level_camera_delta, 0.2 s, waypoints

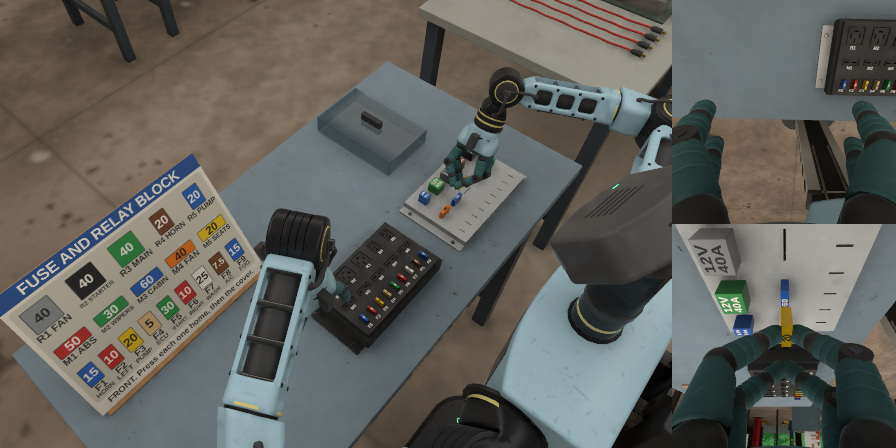R 256 922 762, -30 89 -34, 75 0 -67, 2, tips 19 -7 130, 19 11 131, -19 5 130, -19 -5 129. L -55 772 367, 0 100 0, 66 0 75, 112, tips 19 66 131, 19 -66 131, -19 -66 131, -19 66 131. Base. Camera 1026, -1 82 58, 100 2 0

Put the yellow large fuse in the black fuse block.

R457496455500500500498t500524486i500464475m500469476r500532476 L500500500 B500500500
